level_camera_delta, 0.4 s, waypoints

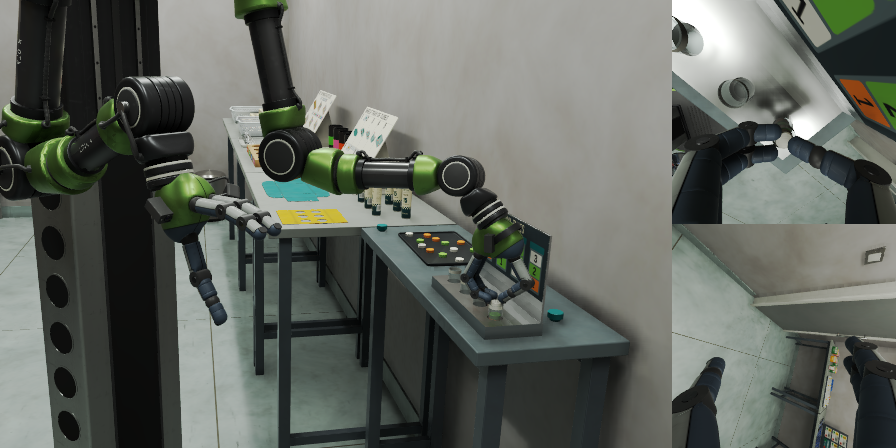R -107 254 731, 65 54 -54, 42 -84 -34, 126, tips 0 -75 146, 12 74 147, -12 74 147. L 298 431 1108, 6 100 -4, 80 -7 -59, 7, tips 0 12 129, 12 -11 131, -12 -13 130. Base. Camera 484, 1 26 97, 100 -3 0

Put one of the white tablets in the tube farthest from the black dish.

R500500500i500500500m500500500 L500500500500500500504t500503500i500498500m500498500 B500500500
